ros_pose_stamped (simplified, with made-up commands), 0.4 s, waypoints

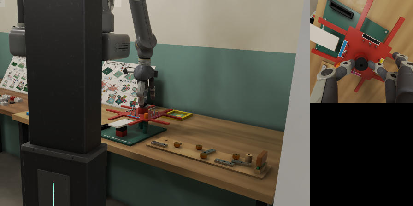R 493 -20 942, 0 1 -100, 99 16 0, 33, tips 0 -29 176, 30 96 176, 0 27 178, -30 108 170. Base. Camera -849 -532 1267, 92 31 -22, 33 -94 5
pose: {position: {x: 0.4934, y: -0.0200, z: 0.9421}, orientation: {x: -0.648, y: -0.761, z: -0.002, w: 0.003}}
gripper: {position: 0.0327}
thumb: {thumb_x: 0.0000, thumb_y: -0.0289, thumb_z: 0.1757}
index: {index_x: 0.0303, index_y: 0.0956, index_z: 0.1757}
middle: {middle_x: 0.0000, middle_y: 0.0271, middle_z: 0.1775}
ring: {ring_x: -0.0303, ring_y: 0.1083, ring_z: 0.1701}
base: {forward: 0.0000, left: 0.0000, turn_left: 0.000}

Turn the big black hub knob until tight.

pose: {position: {x: 0.4942, y: -0.0254, z: 0.9420}, orientation: {x: -0.923, y: -0.385, z: 0.000, w: -0.001}}
gripper: {position: 0.0176}
thumb: {thumb_x: 0.0000, thumb_y: -0.0126, thumb_z: 0.1697}
index: {index_x: 0.0303, index_y: 0.0952, index_z: 0.1759}
middle: {middle_x: 0.0000, middle_y: 0.0034, middle_z: 0.1691}
ring: {ring_x: -0.0303, ring_y: 0.1085, ring_z: 0.1703}
base: {forward: 0.0000, left: 0.0000, turn_left: -0.001}
